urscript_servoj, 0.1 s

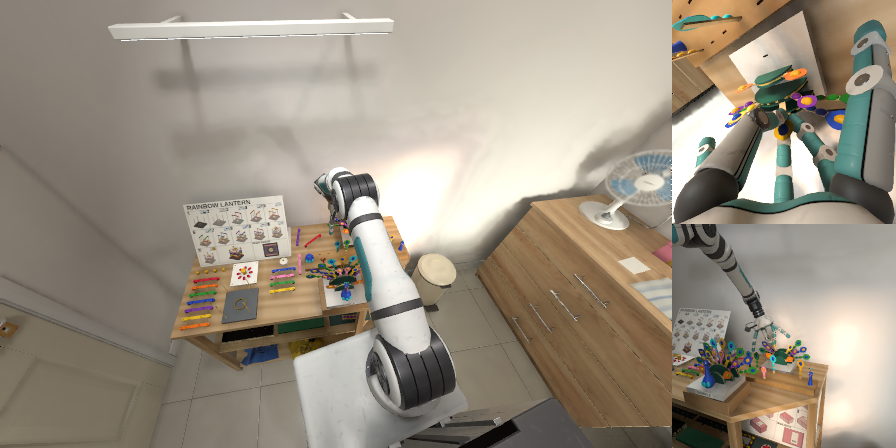R joints 3 65 63 -30 56 14, 734 -138 125, -2 -42 -91, 100 2 -3, 2, tips 0 -6 147, 102 -33 138, 7 8 148, -6 8 149, -102 -33 138. Torso joints 773. Base. Camera 19 161 938, 63 -22 -74, -32 -95 0
servoj([0.0517, 1.1320, 1.1059, -0.5268, 0.9702, 0.2373])
rq_move(252)
set_thumb([0.000, -0.006, 0.147])
set_index([0.102, -0.033, 0.138])
set_middle([0.007, 0.008, 0.148])
set_ring([-0.006, 0.008, 0.149])
set_little([-0.102, -0.033, 0.138])
set_torso([0.773])
set_base([0.000, 0.000, 0.0000])

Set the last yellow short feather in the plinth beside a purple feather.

servoj([0.0554, 1.1418, 1.1013, -0.5266, 0.9670, 0.2226])
rq_move(255)
set_thumb([0.000, -0.002, 0.145])
set_index([0.101, -0.033, 0.139])
set_middle([0.001, 0.004, 0.145])
set_ring([-0.001, 0.003, 0.144])
set_base([0.000, 0.000, 0.0001])
